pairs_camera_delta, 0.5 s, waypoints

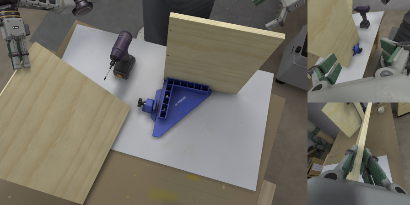R -467 -137 930, 13 97 20, -65 -7 76, 18. L 412 -337 1026, -77 42 48, -28 -90 33, 112. Camera 1207, 0 -31 -95

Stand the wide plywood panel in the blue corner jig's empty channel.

R: position x=+95 y=+11 z=-87 rotation rx=+4.4 ry=-13.8 rz=+3.0 grip=-18 | L: position x=+1 y=+0 z=+0 rotation rx=-0.1 ry=-0.1 rz=+0.0
